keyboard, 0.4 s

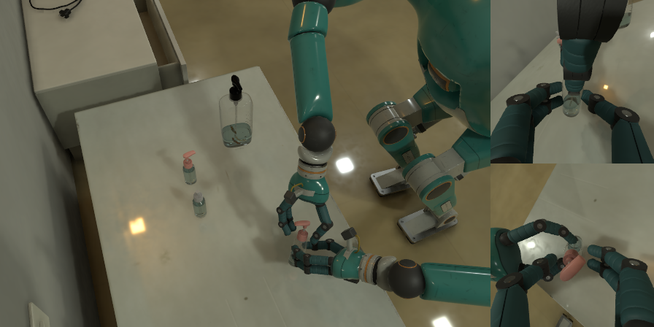R 125 911 465, -8 87 -49, -80 24 55, 44, tips 0 -31 145, 12 30 146, -12 30 146. L 129 947 440, -78 43 46, 62 41 67, 23, tips 0 20 145, 12 -20 146, -12 -19 146. Camera 1455, 0 81 58, 100 0 0

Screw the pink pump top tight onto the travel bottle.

R> d2 s2 i3 e1 j2 x24 thumb 0 10 0 index 0 -10 0 middle 0 -10 0 L> x14
